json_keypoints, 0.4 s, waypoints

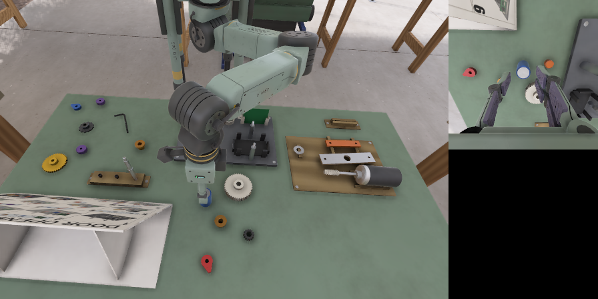R 772 -71 926, -1 0 -100, -98 19 1, 48. Base. Camera 1026 -79 1411, -59 12 -80, 14 99 4
{"arm": {"points": [772.3, -71.5, 1046.3, 805.1, -77.5, 926.1, 738.3, -64.7, 926.5]}, "base": [0.0, 0.0, 0.000]}

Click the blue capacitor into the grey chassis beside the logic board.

{"arm": {"points": [771.2, -71.6, 1002.1, 804.5, -77.1, 882.0, 737.6, -64.9, 882.2]}, "base": [0.1, 0.0, 0.000]}
